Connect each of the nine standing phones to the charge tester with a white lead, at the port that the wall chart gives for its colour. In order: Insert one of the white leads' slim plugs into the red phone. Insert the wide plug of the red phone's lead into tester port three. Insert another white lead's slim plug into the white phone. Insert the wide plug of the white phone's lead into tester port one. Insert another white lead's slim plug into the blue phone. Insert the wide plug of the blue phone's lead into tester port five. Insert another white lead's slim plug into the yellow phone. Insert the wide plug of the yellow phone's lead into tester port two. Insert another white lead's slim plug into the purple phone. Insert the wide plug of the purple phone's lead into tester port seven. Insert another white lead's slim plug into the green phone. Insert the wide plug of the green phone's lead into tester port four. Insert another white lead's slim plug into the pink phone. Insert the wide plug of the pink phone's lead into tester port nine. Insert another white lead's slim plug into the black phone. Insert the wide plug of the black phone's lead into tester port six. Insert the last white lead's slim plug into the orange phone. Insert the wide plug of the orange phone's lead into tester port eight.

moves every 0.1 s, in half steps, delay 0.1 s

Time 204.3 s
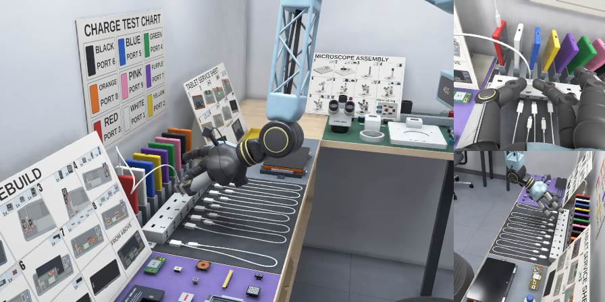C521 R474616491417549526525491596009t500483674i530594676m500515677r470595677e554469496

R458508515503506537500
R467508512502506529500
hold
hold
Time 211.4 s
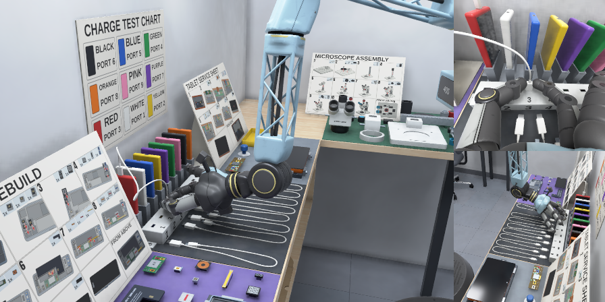C521 R466630494414538533534494594009t500483674i530622659m500516677r470626655e545492495

Rt500486504m500506498
Rt500491502i500505495m500506499
Rt500501500m500501501
Rt500506498i500505495m500499502
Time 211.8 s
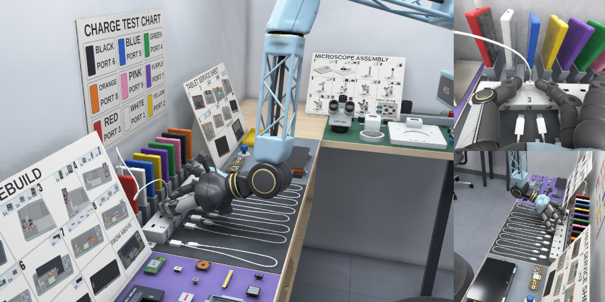C521 R466630494414538533534494594027t500472678i530623658m500522676r470626655e545492495

Rt500507498i500505495
Rt500505498
hold
hold
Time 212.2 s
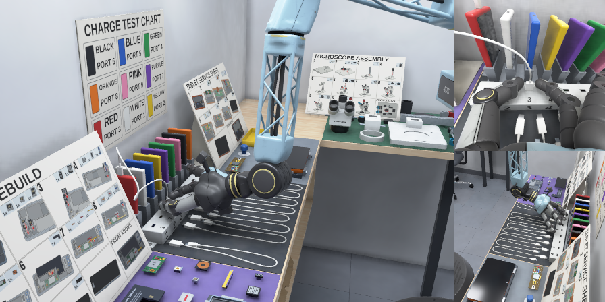C521 R466630494414538533534494594020t500478676i530625657m500521678r470626655e545492495

R510498497
R520496495
R534494490
R546494488
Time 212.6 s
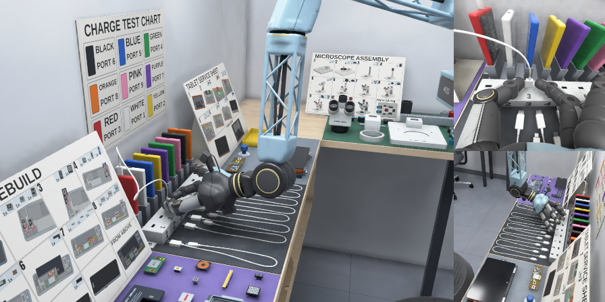C521 R469629494414538533534494594019t500478676i530625656m500521678r470626655e546491494

R556492485e505488481
R557490484
R539494487
R514498497
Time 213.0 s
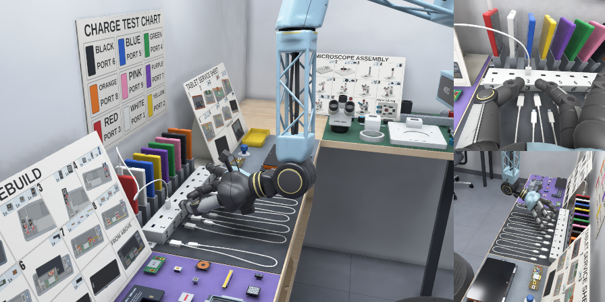C521 R480627490414538533534494594019t500478676i530625656m500521678r470626655e547488491

hold
hold
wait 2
Rt500490504i500503497m500510504
Rt500471507i500501499m500526505r500499501
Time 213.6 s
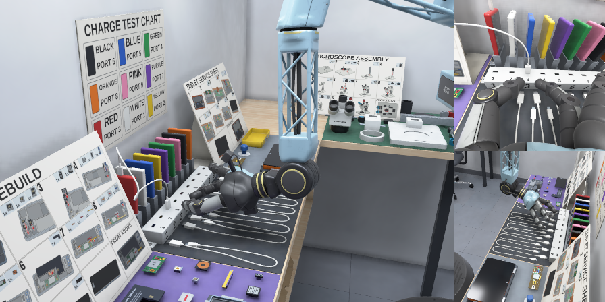C521 R481627490414538533534494594019t500478676i530625656m500521678r470626655e547488491

Rt500444505m500551504
Rt500444500m500550500
Rt500455494i500501499m500540495r500499501
Rt500473492m500526494
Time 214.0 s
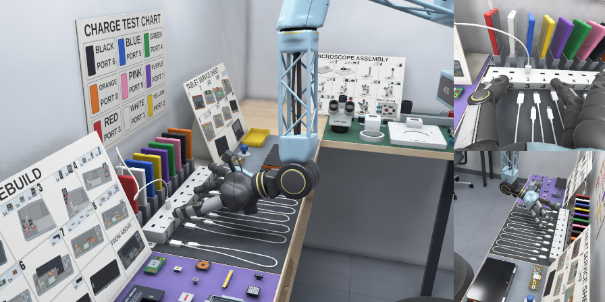C521 R481627490414538533534494594107t500435684i530624657m500565684r470625656e547488491

hold
Rt500494497i500501499
Rm500499499
Rt500502499i500501499m500494500
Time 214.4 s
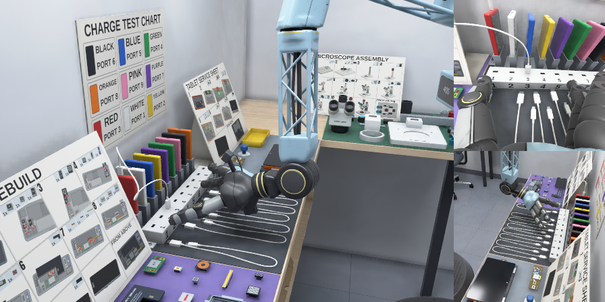C521 R481627490414538533534494594152t500410677i530624658m500590678r470625657e547488491

Rt500506500i500501499m500491500
Rt500509500m500490500
Rt500511500m500490500
Rt500509499m500489499
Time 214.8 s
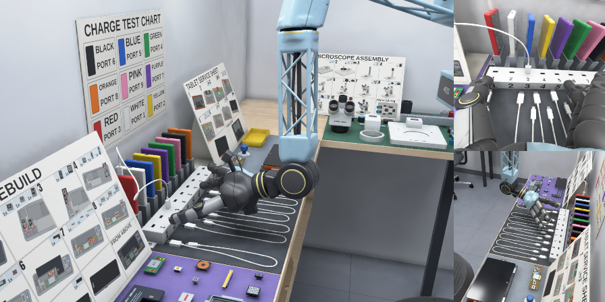C521 R481627490414538533534494594142t500415677i530623659m500581679r470625657e547488491

Rt500507499m500489499
Rt500506500m500489500
Rt500506500m500490500
Rt500507500m500489501
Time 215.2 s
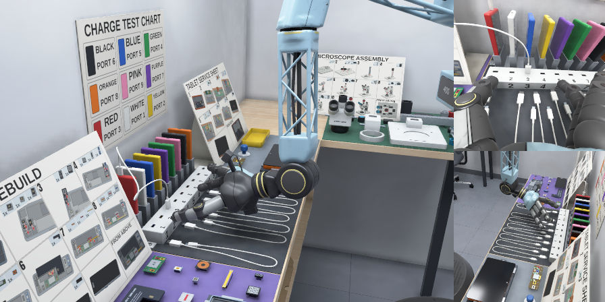C521 R481627490414538533534494594119t500425676i530623659m500567678r470625657e547488491

Rt500508500m500489500
Rt500509500m500488500
Rt500509499m500489499
Rt500509499m500489494
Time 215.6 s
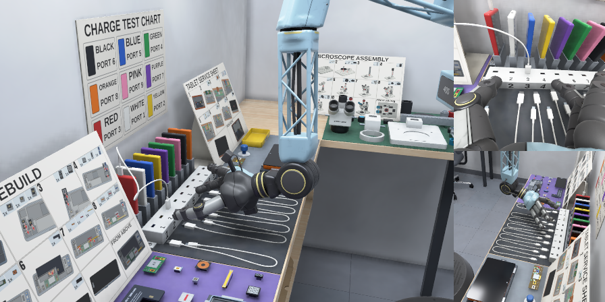C521 R481627490414538533534494594098t500433676i530623659m500554678r470625657e547488491

Rt500509499m500489489
Rt500509500m500489485
Rt500510500m500490487
Rt500510498m500490492
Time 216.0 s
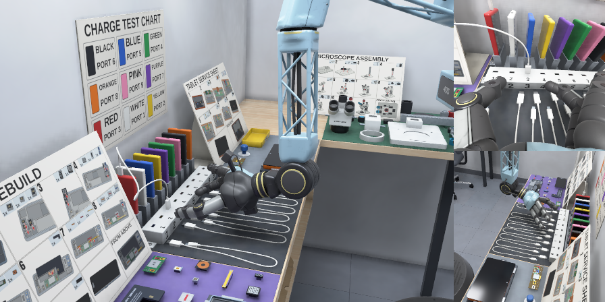C521 R481627490414538533534494594073t500443675i530623659m500539668r470625657e547488491

Rt500511493m500490497
Rt500511488m500494499
Rt500511485m500495500
Rt500510488m500495500
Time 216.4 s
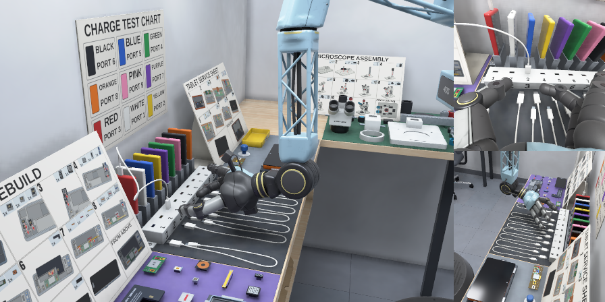C521 R481627490414538533534494594048t500456670i530623659m500528660r470625657e547488491

Rt500510493m500496500
Rt500508497
Rt500506500
Rt500505501
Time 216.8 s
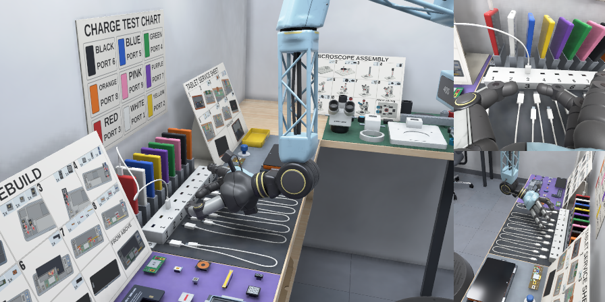C521 R481627490414538533534494594032t500468657i530623659m500523660r470625657e547488491

Rt500502501m500499500
Rt500504499i500500499m500495498r500497503
Rt500502500i500502498m500500501r500499500
Rt500502499i500502498m500498499r500499501
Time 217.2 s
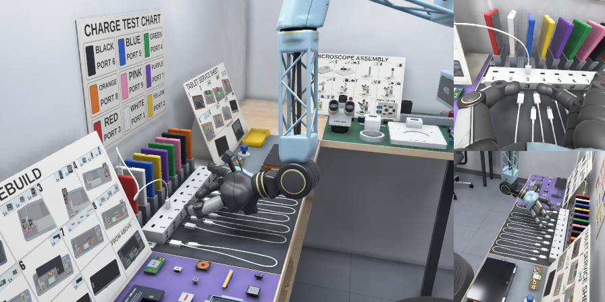C521 R481627490414538533534494594026t500472658i530622659m500522660r470625657e547488491

Rt500501500i500503497m500503501r500501499
R500500500502498499500t500501500i500505496r500504496
R504496500507486496500m500502501r500504496
R509494500513474490500
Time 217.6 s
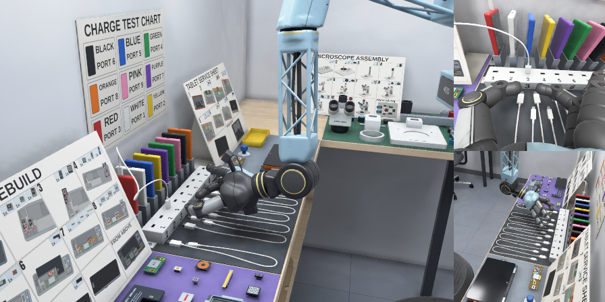C521 R481627490414538533533494594025t500474658i530620661m500522660r470622659e547488491

R512490500517468486500r500504496
R512492500517466486500
R511492499518464487500
R510492501518466487500
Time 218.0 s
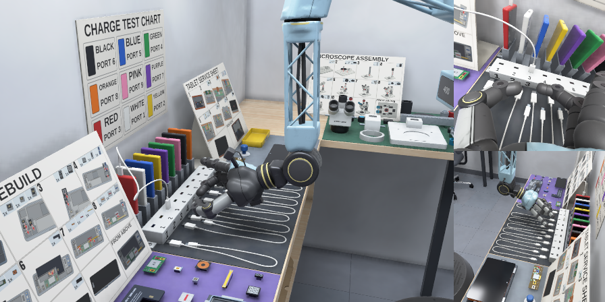C521 R483626489412543519511481597025t500474658i530623658m500523660r470622660e549482492

R510492501519466489500
R507492501519466489500
R507494501519466489500
R507494501520466491500
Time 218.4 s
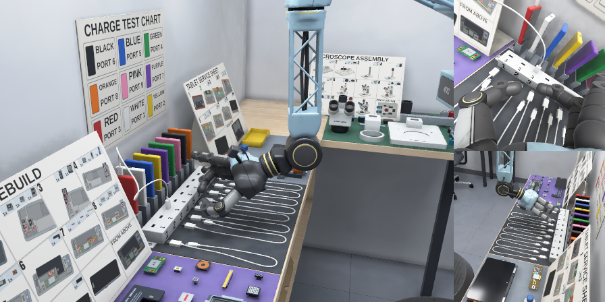C521 R485625489413548503484467593025t500475658i530623658m500523660r470622660e551476493

R506494499520466491500e512476498
R504494500520468491500
R504494500520468491500
R504496500521466493500
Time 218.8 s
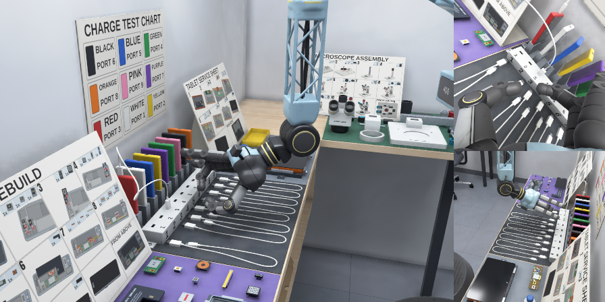C521 R486623489417555490460455580025t500475658i530623658m500523660r470622660e554471493

R504496500521466493500
R504496500521466493500
R503496498522468494500
R500496500522468494500
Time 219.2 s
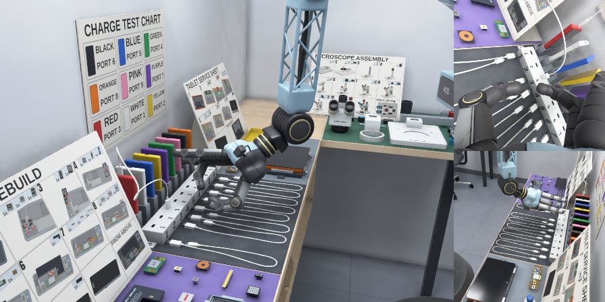C521 R488623488424561479440446559025t500475658i530623658m500523660r470622660e556466494

R501496497522466494500
R503496501522466494500
R502498499522468494500
R499498498523468496500e507488484
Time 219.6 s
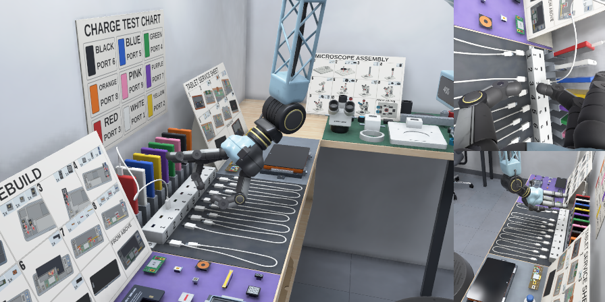C521 R488622488432568472426440532025t500475658i530623658m500523660r470622660e558463493

R499498498523468496500
R499498498523468496500
R497498499523468496500
R499500498523468496500
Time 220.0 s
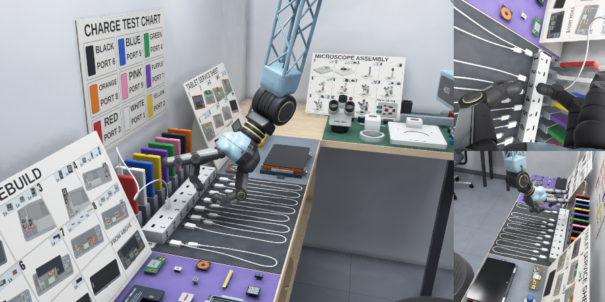C521 R488622487441575469421439503025t500475658i530623658m500523660r470622660e560461491

R497502499523468496500
R497502499523468496500
R496502498523466496500
R496500498523466496500
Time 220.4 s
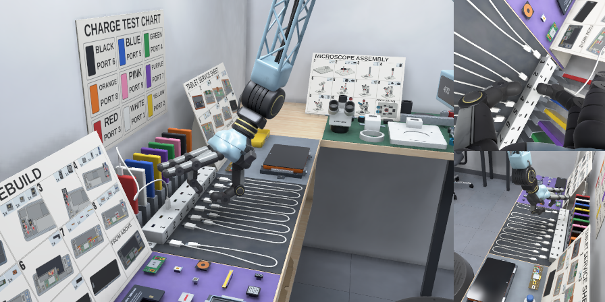C521 R488623487451582470422443473025t500475658i530623658m500523660r470622660e561459489

R495502498523468496500e505498484
R494502497523468496500
R494504497525468495500
R493504499525468495500
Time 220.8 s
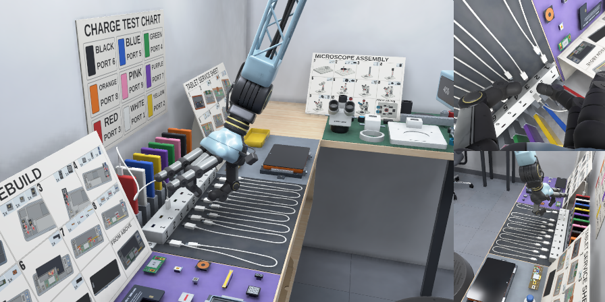C521 R487623486460588473432452445025t500475658i530623658m500523660r470622660e561459487

R493506499522468494500
R493508495522468494500
R491510496524468493500
R491510496525470491500
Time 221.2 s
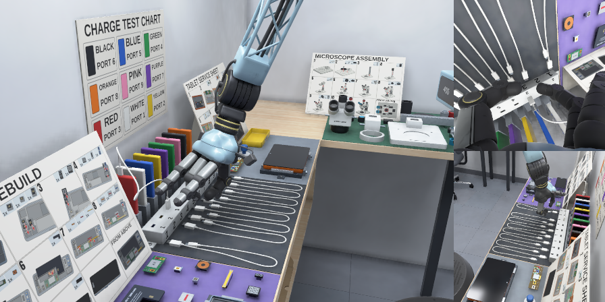C521 R485625486469593480447466422025t500475658i530623658m500523660r470622660e561460481

R489512497524470489500
R487514498523468487500
R486518499522470485500
R485524497521474484500
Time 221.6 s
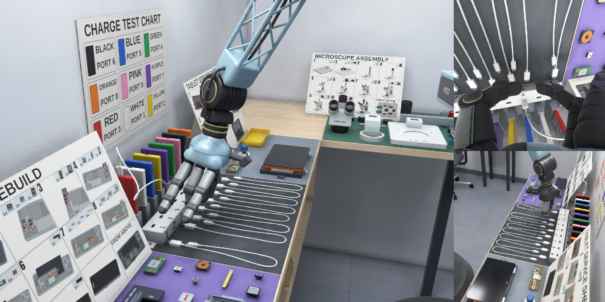C521 R483628486480597490466484408025t500475658i530623658m500523660r470622660e561468465

R482540496520484482500
R483550498515496482500
R488536500509502488500
R496512500
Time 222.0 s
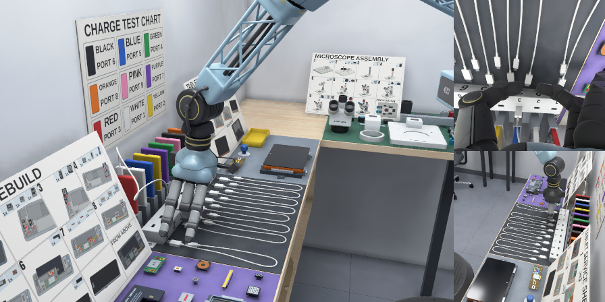C521 R480635486494600502477500403025t500475658i530623658m500523660r470622660e559485451

hold
hold
hold
R500510500499500498500
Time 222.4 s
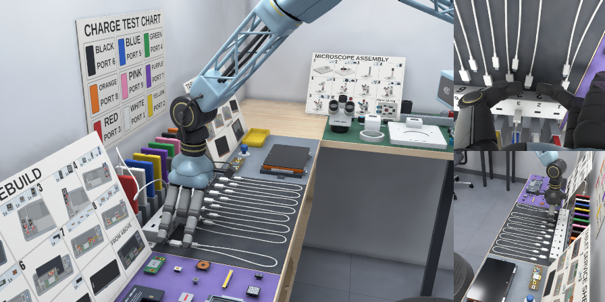C521 R480637486496600503476502403025t500475658i530623658m500523660r470622660e559488449

R498522501496502498500
R498528501
R500524500
R502518499
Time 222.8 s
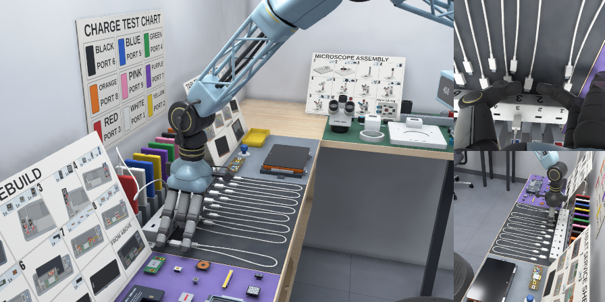C521 R479641486497600502475501403025t500475658i530623658m500523660r470622660e557491451

R500514500
hold
hold
R500504500t500501501i500501499m500498500r500503497
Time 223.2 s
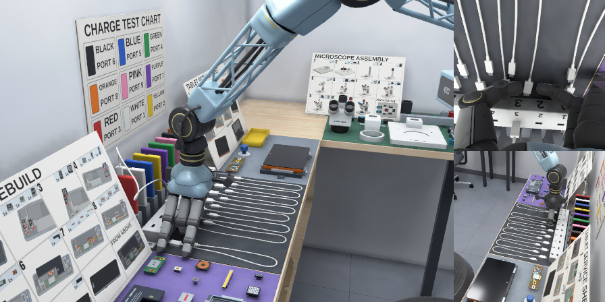C521 R479643485497600502475501403025t500475657i530623658m500523660r470622660e556493450

Rt500504501m500495500
Rt500508501m500495500
Rt500504501i500502498m500495500
R500504500t500503501m500495500
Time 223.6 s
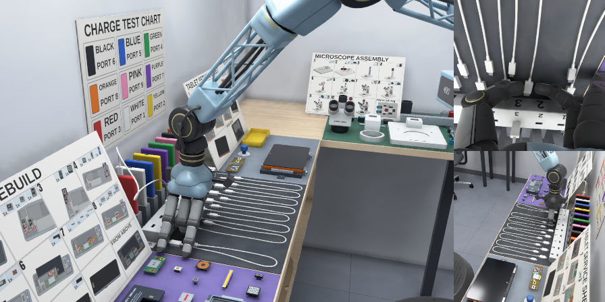C521 R479643486497600502475501403016t500480657i530622659m500519660r470621660e556493450

Rt500502501m500495500
Rt500503501
Rt500499500m500499499
Rt500500498i500501499m500496497r500502498
Rt500501498i500498502m500495497r500499501
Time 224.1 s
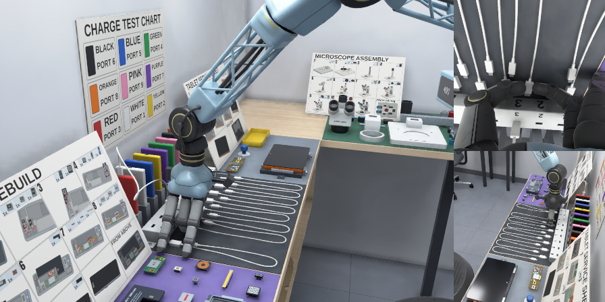C521 R479644486497600502475501403011t500482658i530622659m500516661r470621660e556493450

Rt500502499i500496503m500494498r500497502
Ri500495504m500495498r500497503
Rr500497503
Rt500503499i500497503r500494504
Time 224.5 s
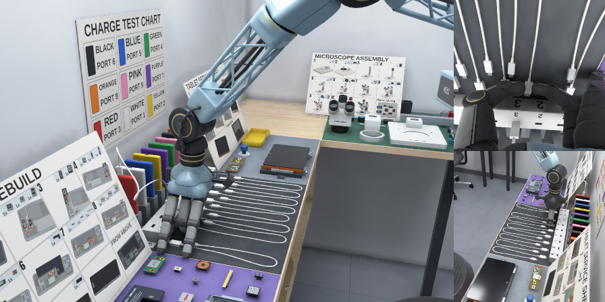C521 R479644485497600501475501403010t500481657i530619662m500514660r470618662e556493451

Rm500496499r500497503
hold
hold
hold
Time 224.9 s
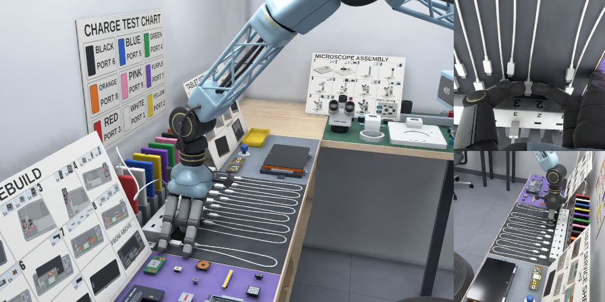C521 R479643485496600501475500403009t500481657i530618663m500513660r470615665e556492451

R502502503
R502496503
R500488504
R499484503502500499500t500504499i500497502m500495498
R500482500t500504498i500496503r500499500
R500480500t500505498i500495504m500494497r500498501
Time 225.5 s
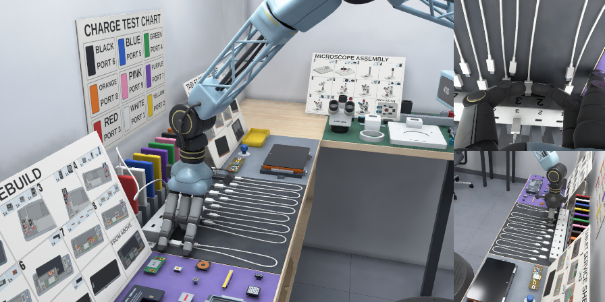C521 R479641486497600501475501403009t500481658i530616664m500513660r470614666e557491451

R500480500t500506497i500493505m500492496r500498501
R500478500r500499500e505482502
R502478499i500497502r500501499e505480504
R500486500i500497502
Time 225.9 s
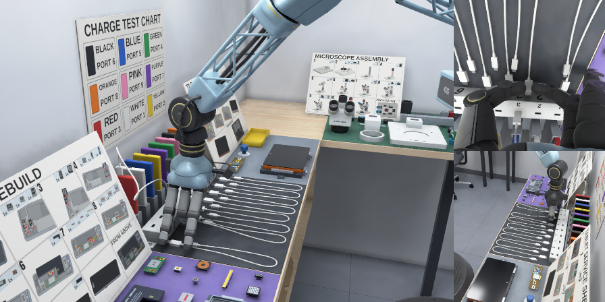C521 R479637486497600502475501403008t500482658i530609669m500514660r470606672e558488450

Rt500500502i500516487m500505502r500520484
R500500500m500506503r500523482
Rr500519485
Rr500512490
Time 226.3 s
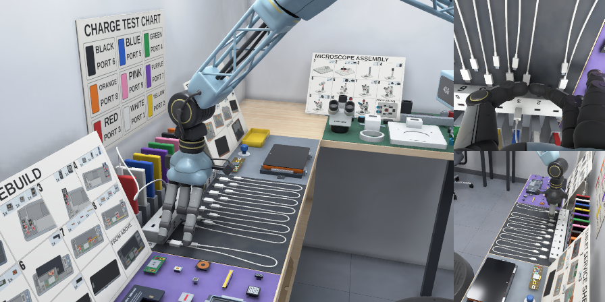C521 R479635486497600502475501403002t500486657i530618662m500511659r470614666e558487451

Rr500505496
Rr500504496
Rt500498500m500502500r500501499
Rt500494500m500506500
